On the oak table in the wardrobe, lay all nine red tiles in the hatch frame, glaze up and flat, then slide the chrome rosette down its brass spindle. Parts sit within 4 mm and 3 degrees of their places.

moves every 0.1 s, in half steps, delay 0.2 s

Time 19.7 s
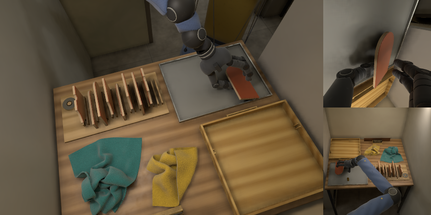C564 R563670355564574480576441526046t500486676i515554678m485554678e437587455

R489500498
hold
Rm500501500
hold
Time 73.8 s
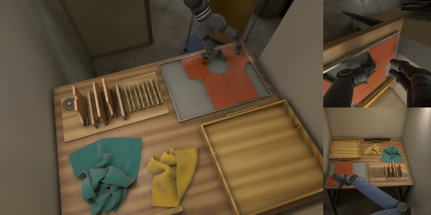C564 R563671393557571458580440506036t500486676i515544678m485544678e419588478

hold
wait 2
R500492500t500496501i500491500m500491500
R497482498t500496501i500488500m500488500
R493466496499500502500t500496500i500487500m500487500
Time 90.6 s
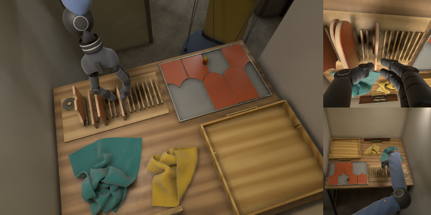C564 R455655337519592466596490528015t500481677i515518678m485519678e428553475

R502512501
R501526503
R501530503
R502524501
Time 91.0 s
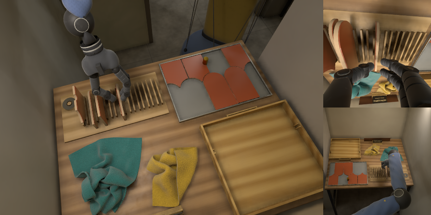C564 R455657337519592466596491528015t500481677i515518678m485519678e428554475

R504524501
R503522502
R502520501
R500514500
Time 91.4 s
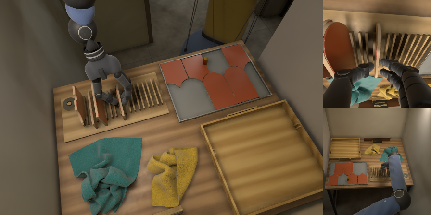C564 R455664337519592466596491528015t500481677i515518678m485519678e427557474

R500508500
Rt500498500
hold
hold
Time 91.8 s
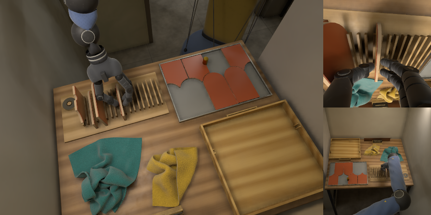C564 R455666337518592466596491528014t500482677i515518678m485519678e427560474

Rt500504500i500495500m500495500
hold
Rt500504500i500495500m500494500
Rt500505500i500495500m500494500
Rt500503499i500497499m500497499
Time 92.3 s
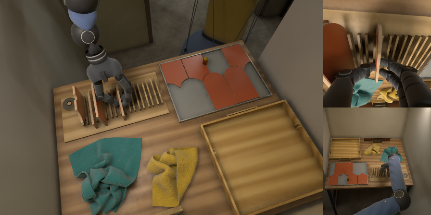C564 R455667337519592466596491528008t500485676i515514678m485515678e427560474

Rt500510495i500493496m500492496
Rt500517492i500488494m500487494
Rt500518491i500486494m500486493
Rt500518491m500485493
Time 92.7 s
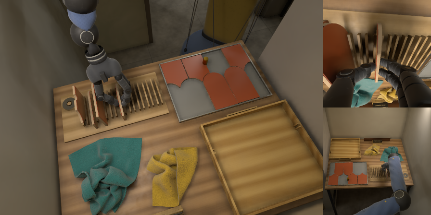C564 R455667337519592466596491528005t500486676i515513678m485513678e427560474

hold
Rt500517492i500486494m500485494
hold
R503486502e505492496
R503468502
R509446501
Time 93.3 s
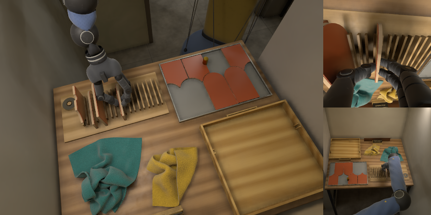C564 R455667337519592466596490528003t500487676i515513678m485513678e427560474

R516428501501500503500
R539434502499500509500
R575458501495500516500
R602486502494500520500e532470473
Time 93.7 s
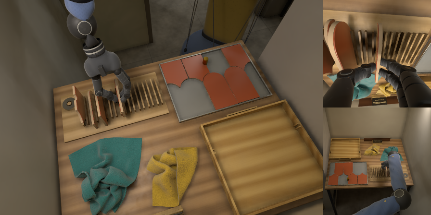C564 R456657337519592466596491528003t500487676i515512677m485513678e428554475

R609498502495500523500e542470461
R609502504494500524500e548472455
R608502506495498523500e554476450
R607502505495500523500e562476445
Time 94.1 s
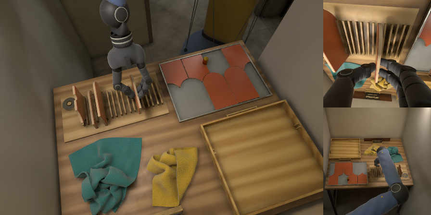C564 R475652337506592462596506528003t500487676i515512677m485513678e434545470

R606504502493500522500e571478439
R596512503494500520500e570486441
R579520504496500517500e562500445
R560530503497500512500e551506455
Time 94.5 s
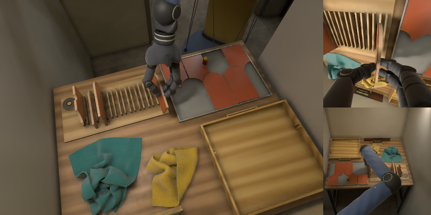C564 R498654338490590457593523528003t500487676i515512677m485513678e448539459

R539534502497500508500e536516464
R525528502498500506500
R515520503
R509510501
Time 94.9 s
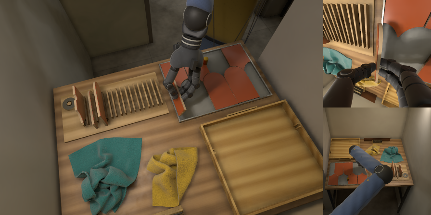C564 R511660338481587455591533527003t500487676i515512677m485513678e459539449

hold
hold
R503496502
hold
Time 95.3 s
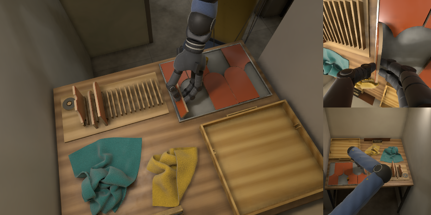C564 R513664338480587454590534527003t500487676i515512677m485513678e461541447

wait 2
R501504498502500501500
R501510498503498502500
R501514498503498502500
R503510499502500501500
R503508499
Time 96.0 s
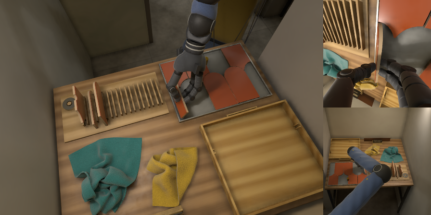C564 R512665338480587455590535528003t500487676i515512677m485513678e461542446

R502508501
hold
hold
R504496501
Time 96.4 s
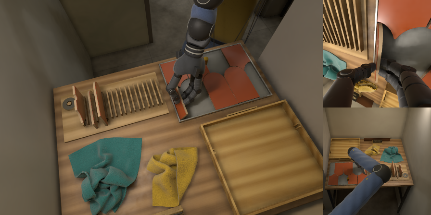C564 R512668338480588456590535528003t500487676i515512677m485513678e461544445

hold
hold
hold
Rt500491499i500499500m500506499
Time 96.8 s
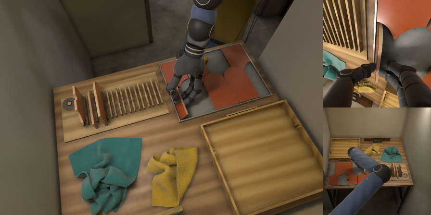C564 R512668338480588456590535528003t500487676i515512677m485513678e462544445

Rt500494498
Rt500493498m500506499
Rt500492498m500508500
Rt500488501i500501500m500510501
Rt500485502i500501500m500510501
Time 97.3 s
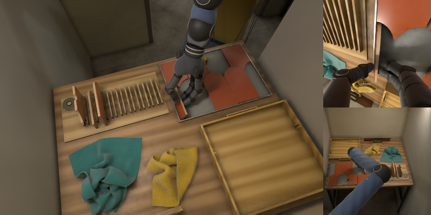C564 R512668338480588456590535528012t500481674i515512678m485518677e462544445

Rt500487502m500506501
hold
Ri500499500
hold
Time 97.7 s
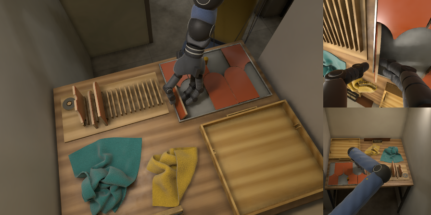C564 R512668338480588456590535528033t500465675i515513678m485528678e462544445

hold
hold
hold
R504500501501500498500
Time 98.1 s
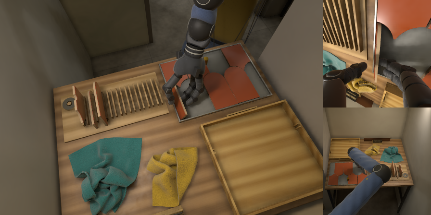C564 R512668338480588456590535528036t500462676i515512678m485529678e462544445

R508502503
R511504505501500496500
R514506504501500496500
R512506503502500497500
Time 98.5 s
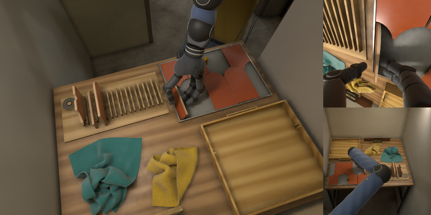C564 R513669338481588457590534528036t500462676i515512678m485529678e461544445

R514506504502500497500
R531506508
R544504512e519502486
R536500511e517498489
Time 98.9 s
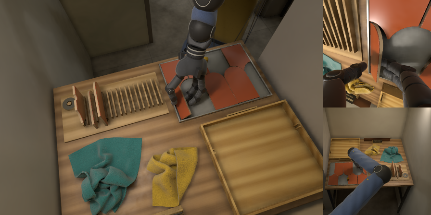C564 R516670339483589457591530528037t500462676i515512678m485529678e461546445

R516498505
R500498500t500499501m500501500
R492498497
R489498498t500499501m500502500
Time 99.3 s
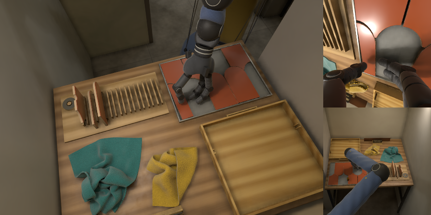C564 R522671341484589457591530528036t500462676i515512678m485529678e464546443

R489498498
R491498496
R492498497
R496498499
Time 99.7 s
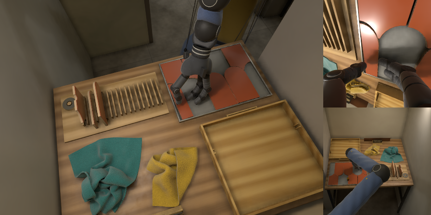C564 R520671340484589458591530528039t500460677i515512678m485530678e463546443

hold
hold
hold
hold
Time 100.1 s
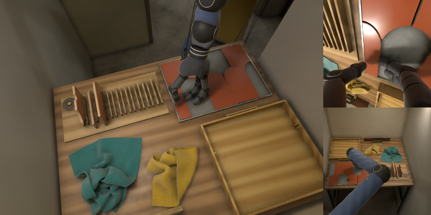C564 R518671340484589458591530528039t500460677i515512678m485531678e462546444

R506490502t500509500i500501500m500492500
R508480503t500512500m500488500
R503462502t500512500m500489500
R494446501t500512500m500495500e495474516
R479424499t500502500i500504500e489458528
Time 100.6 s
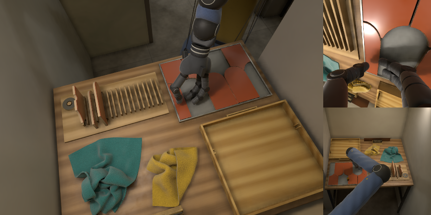C564 R519669340484589458591530528026t500469677i515513678m485522678e462545444

R466408497499500497500t500507497i500499498m500494498e479456539
R447410497t500502500i500503500m500499500e464464548
R431424496502500497500t500508498i500498499m500496499e459474548
R413446494501500496500t500511497i500494498m500493498e453490546
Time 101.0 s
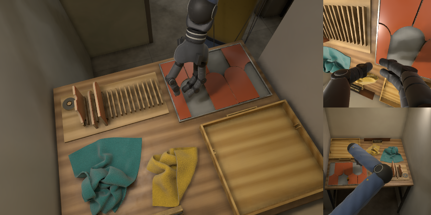C564 R513652340485589457591529528015t500478675i515514677m485517677e459536451

R403466494501502496500t500513495i500491497m500491497e448504547
R398484495501502496500t500497502i500506501m500504501e448514543
R397492493501500496500t500492504i500509503e452518538
R396496494501500496500e453522536
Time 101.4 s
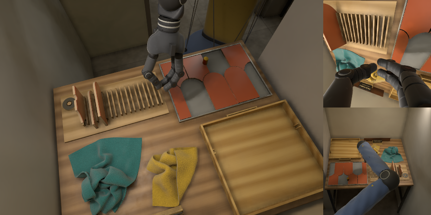C564 R493642338487590458592526528000t500490672i515508675m485510675e449532462

R396496494501500496500e455524535
R396496494501500496500e460524531
R396498494501502496500e465524528
R396502494499502494500e468526524
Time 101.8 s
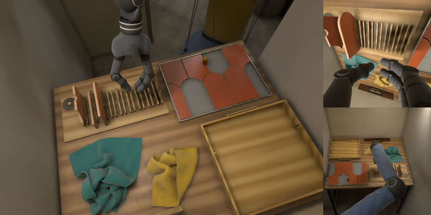C564 R469641337491591459593522528015t500481677i515518678m485518678e439536470

R402506496499500494500
R417510496499500497500
R435512498501502498500
R458510499
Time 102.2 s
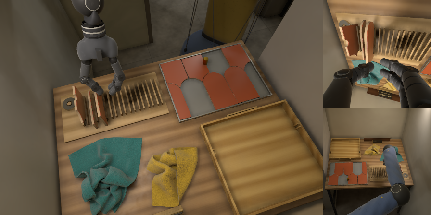C564 R447643336495591459594518528015t500481677i515518678m485518678e432540476

R475504498498500499500
hold
R499498502
hold
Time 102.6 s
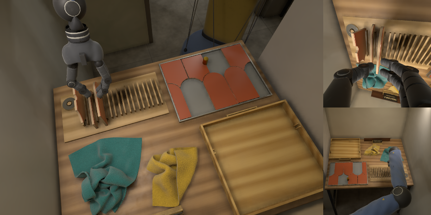C564 R438645335496591459595516527015t500481677i515518678m485518678e430544478

hold
hold
R503510502502500501500
R503522502
R503528502
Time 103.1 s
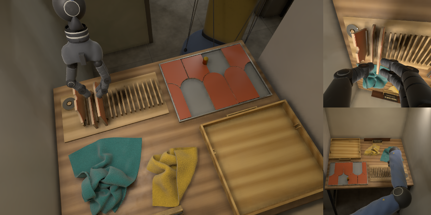C564 R438646335496591459595516527015t500481677i515518678m485518678e429544478

R503524502
R503522502e501512491
R503520502e501512491
R503516499
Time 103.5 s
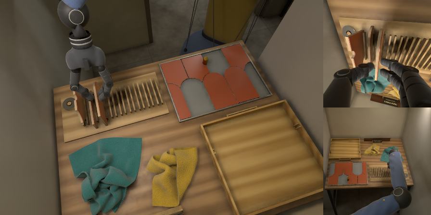C564 R438652335496591460595516527015t500481677i515518678m485518678e429547477

R502514501
R502508501
hold
hold
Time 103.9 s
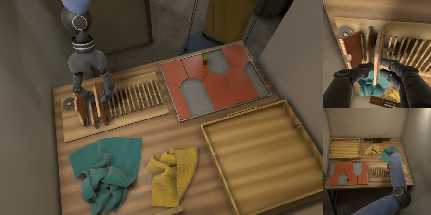C564 R438656335496591460595516528015t500481677i515518678m485518678e429549476

Rt500504500i500496500m500497501
Rt500505500i500495500m500496501
Rt500505500i500495500m500495500
Rt500502500i500498500m500494500
Rt500499500i500500499m500494500
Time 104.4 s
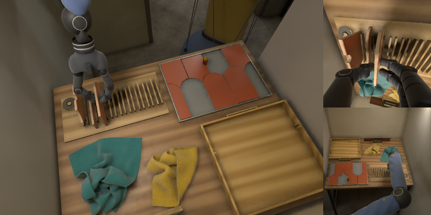C564 R438656335496591460595516527009t500484677i515515678m485515679e429549476

Rt500501499i500498499m500499499
Rt500509497i500493498m500496498
Rt500517493i500488496m500491495
Rt500521491i500484494m500486494
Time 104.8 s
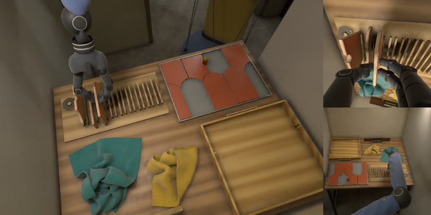C564 R438656335496591460595516527007t500484677i515514678m485512678e429549476

Rt500519491
Ri500484493
hold
R502494501
R502478501
